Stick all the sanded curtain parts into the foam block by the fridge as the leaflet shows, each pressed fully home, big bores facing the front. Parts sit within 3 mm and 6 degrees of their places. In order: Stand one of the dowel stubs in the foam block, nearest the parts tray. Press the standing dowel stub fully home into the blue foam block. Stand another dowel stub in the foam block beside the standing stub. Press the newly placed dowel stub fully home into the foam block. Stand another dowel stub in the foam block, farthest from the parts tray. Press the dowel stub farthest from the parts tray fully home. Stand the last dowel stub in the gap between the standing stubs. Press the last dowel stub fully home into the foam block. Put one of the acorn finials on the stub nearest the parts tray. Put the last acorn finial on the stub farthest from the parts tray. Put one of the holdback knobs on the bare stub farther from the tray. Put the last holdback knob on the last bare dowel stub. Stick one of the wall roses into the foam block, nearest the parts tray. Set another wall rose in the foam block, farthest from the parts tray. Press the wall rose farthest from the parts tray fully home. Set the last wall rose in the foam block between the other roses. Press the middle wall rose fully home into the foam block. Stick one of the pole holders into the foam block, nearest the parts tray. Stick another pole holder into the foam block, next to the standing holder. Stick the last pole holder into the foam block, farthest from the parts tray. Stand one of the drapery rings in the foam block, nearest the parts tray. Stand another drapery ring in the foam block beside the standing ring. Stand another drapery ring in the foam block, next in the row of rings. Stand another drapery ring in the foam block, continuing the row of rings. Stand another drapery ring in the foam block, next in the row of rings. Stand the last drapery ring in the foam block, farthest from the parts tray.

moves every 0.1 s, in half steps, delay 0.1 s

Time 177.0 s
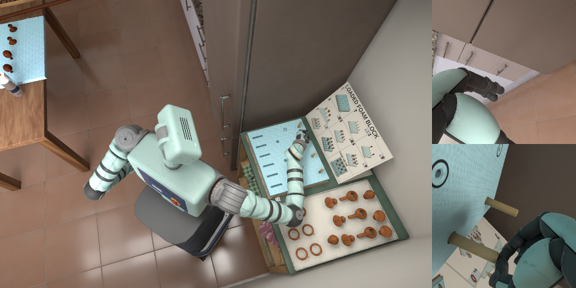C566 R613821405584547527472495596000t514535590i516542591m506537557e573796300 L387883405486594531438516423081t513510603i518411604m503410605e361792328

R498478499m500500498
R498462499t503514491m500500498
R498470499m500500498
Rm500501498
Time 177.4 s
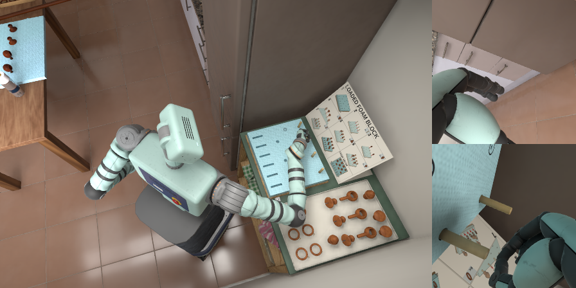C566 R612818405584548526472496596000t514534590i516542591m506537554e575793299 L387883405486594530438516423081t513510603i518411604m503410605e361792328

hold
hold
hold
Rt502512492i502488492m500500499
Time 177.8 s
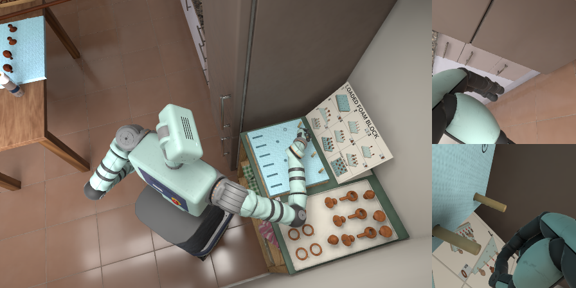C566 R612816405584548526472496596000t514534590i516542591m506538553e575793299 L387883405486594530438516423081t513510603i518411604m503410605e361792328

Rt502510494i502490495
Rt502502503i500501506m499497508
Rt500484514i498523516m499504534
Rt494464514i501541514m498532550
Rt496458507i503538505m501552541
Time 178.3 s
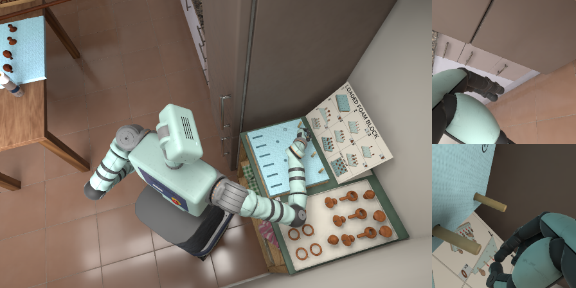C566 R612816405584548526472496596006t515526600i515555605m503535575e575793299 L387883405486594530438516423081t513510603i518411604m503410605e361792328

Rt500472500i504525497m502547519
Rt502485497i503512497m501526503
Rm500510499
Rt500497499
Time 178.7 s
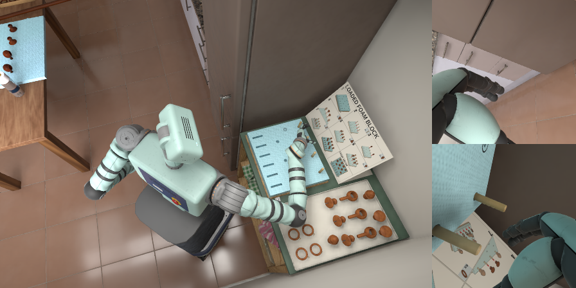C566 R612816405584548526472496596081t513491604i519589604m506587606e575793299 L387883405486594530438516423081t513510603i518411604m503410605e361792328

hold
Rm500501500
Rt500501500
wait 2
R501490480498512506500t500509501i500493501m500495500
R503482457497526512500t500515501i500487501m500489500
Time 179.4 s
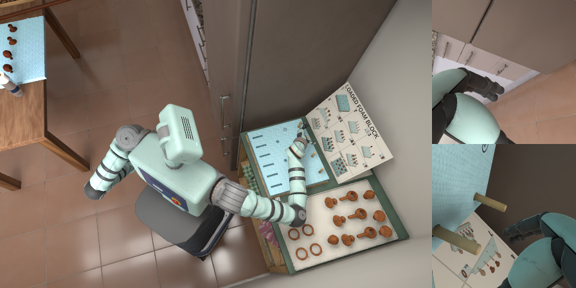C566 R613816404584548525474496596081t513490603i520589604m505590605e575793299 L387883405486594530438516423081t513510603i518411604m503410605e361792328

R505482437498538516500t500509501i500486501m500487500
R509484422499548520500t500507500i500495500m500489500
R511488414500552523500i500496500m500495500
R512490410500554523500t500505500i500499500m500499500
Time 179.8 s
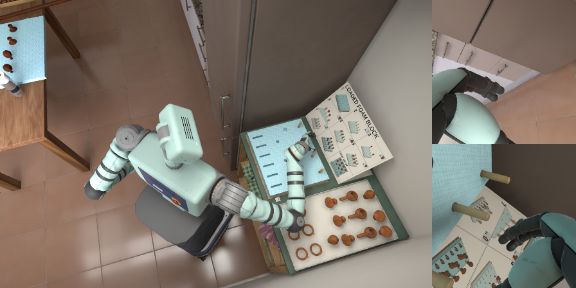C566 R614813388580560499504495600060t513503604i520576605m505575605e573794294 L387883405486594530438516423081t513510603i518411604m503410605e361792328

R513492408502556523500t500512500i500494500m500496500
R512494410506556522500t500501500i500499500m500499500
R512494410509556521500t500497500
R513496408509556521500t500495500
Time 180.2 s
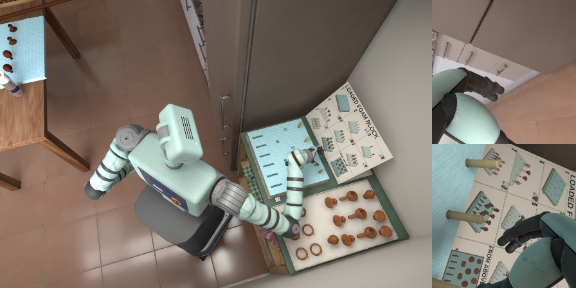C566 R617813367562574473544496590051t513509604i520572605m505573605e569798289 L387883405486594530438516423081t513510603i518411604m503410605e361792328

R515496407511554520500
R515496407514554518500
R513496406514556516500
R514496404517556515500e476520489
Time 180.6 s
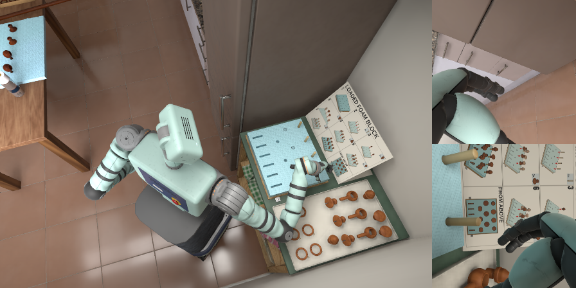C566 R619812346536585461577497564056t513505604i520573605m505574605e563804285 L387883405486594530438516423081t513510603i518411604m503410605e361792328

R514496404517556513500
R514498404518556511500
R514498404521554508500
R512498402521554506500
